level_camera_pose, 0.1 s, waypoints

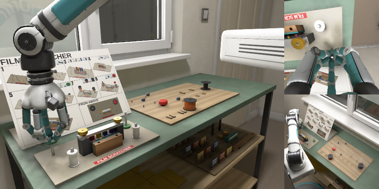R -256 272 523, 0 100 0, -95 1 32, 20, tips 0 -17 145, 20 -7 146, 12 16 145, -10 14 145, -16 -6 145. Base. Camera 1103, -1 29 96, 100 2 0
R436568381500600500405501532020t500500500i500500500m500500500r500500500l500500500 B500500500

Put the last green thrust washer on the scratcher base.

R436578381500600500405500532006t500504498i491503495m494493495r505494496l509504494
